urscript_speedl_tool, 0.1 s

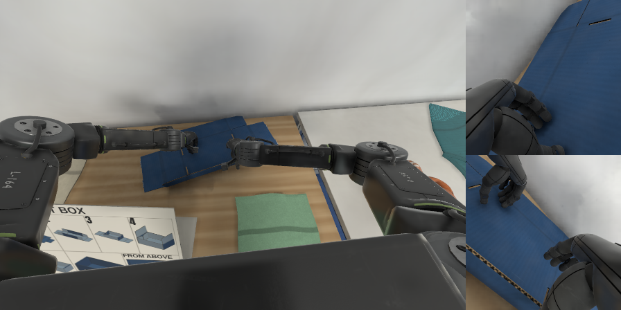R 2 580 364, -2 100 6, -35 -6 94, 81, tips 13 -10 104, 18 90 104, 3 90 105, -11 90 102, -24 87 86. L -172 634 443, 0 100 0, -20 0 -98, 30, tips 13 -18 105, 18 -60 106, 3 -61 105, -10 -61 102, -23 -63 92. Base. Head -6 57. Camera 649, 0 84 54, 100 0 0

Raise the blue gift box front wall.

speedl(in_tool([-0.003, 0.002, 0.005, 0.00, 0.00, 0.00]), a=5) # right
rq_move(0) # right
set_thumb([0.000, 0.000, 0.000]) # right
set_index([0.000, 0.000, 0.000]) # right
set_middle([0.000, 0.000, 0.000]) # right
set_ring([0.000, 0.000, 0.000]) # right
set_little([0.000, 0.000, 0.000]) # right
speedl(in_tool([0.000, 0.000, 0.000, 0.00, 0.00, 0.00]), a=5) # left
rq_move(150) # left
set_thumb([0.000, 0.000, 0.000]) # left
set_index([0.000, 0.000, 0.000]) # left
set_middle([0.000, 0.000, 0.000]) # left
set_ring([0.000, 0.000, 0.000]) # left
set_little([0.000, 0.000, 0.000]) # left
set_base([0.000, 0.000, 0.00])
set_head([0.00, 0.00])
